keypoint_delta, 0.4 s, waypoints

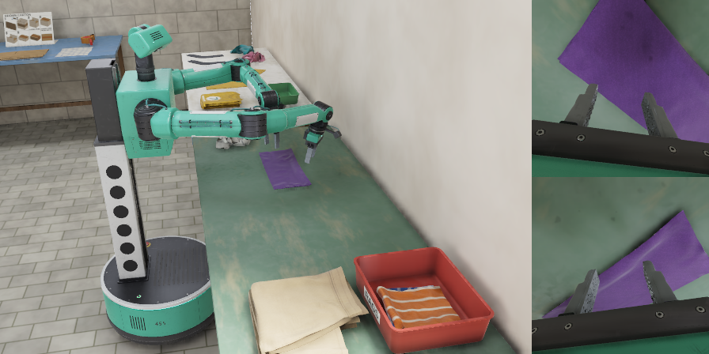R 160 889 1955, -21 98 5, -35 -3 -93, 57. L 1 883 2100, 4 100 5, 66 0 -75, 58. Base. Camera 968, -1 45 89, 100 3 0

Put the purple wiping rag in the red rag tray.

R480510553466497496521499474 L482513444493499480538499517 B500500500
